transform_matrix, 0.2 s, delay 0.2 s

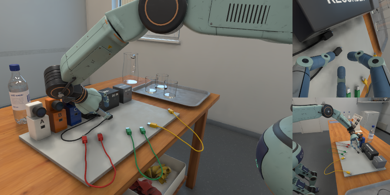R 619 54 68, 10 -77 -63, -81 -43 40, 30, tips 0 -23 146, 20 11 146, -20 12 147. Base. Camera 95 548 389, 52 -78 -34, -82 -56 5
matrix: 0.581 -0.808 0.100 0.619 -0.473 -0.435 -0.766 0.054 0.663 0.398 -0.635 0.068; gripper: 0.030; thumb: 0.000 -0.023 0.146; index: 0.020 0.011 0.146; middle: -0.020 0.012 0.147
base: 0.000 0.000 0.000

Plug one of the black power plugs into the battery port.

matrix: 0.569 -0.818 0.079 0.620 -0.489 -0.414 -0.768 0.053 0.661 0.399 -0.636 0.064
